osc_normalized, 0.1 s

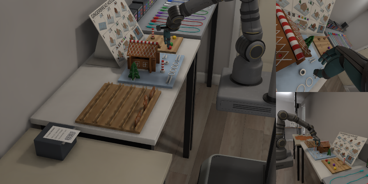R 446 -58 963, 1 -1 -100, 38 -92 2, 25, tips 13 21 104, 18 58 105, 3 58 105. Base. Camera 104 1679 1734, 24 -83 -51, -96 -26 -2

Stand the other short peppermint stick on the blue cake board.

[0.017, -0.148, -0.003, 0.004, -0.002, 0.049, 0.37, 0.000, 0.000, 0.000, 0.000, 0.000, 0.000, 0.000, 0.000, 0.000, 0.000, 0.000, 0.000]
